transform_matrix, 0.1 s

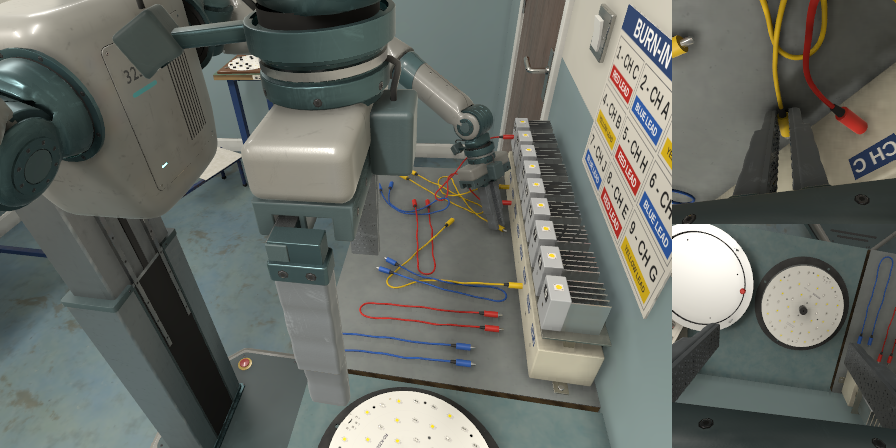R 463 -330 474, 0 0 -100, 0 100 0, 128. L 669 357 16, 30 -27 -91, 67 74 0, 11. Base. Camera 522 -538 720, -22 75 -62, 97 21 -9
right matrix: -1.000 0.000 -0.003 0.463 0.000 1.000 0.001 -0.330 0.003 0.001 -1.000 0.474; gripper: 0.128
left matrix: -0.676 0.673 0.300 0.669 0.616 0.740 -0.271 0.357 -0.404 0.001 -0.915 0.016; gripper: 0.011
base: 0.000 0.000 0.000

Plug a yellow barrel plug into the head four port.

right matrix: -1.000 0.000 -0.002 0.463 0.000 1.000 0.001 -0.330 0.002 0.001 -1.000 0.474
left matrix: -0.682 0.666 0.302 0.669 0.610 0.746 -0.268 0.357 -0.404 0.001 -0.915 0.021; gripper: 0.000
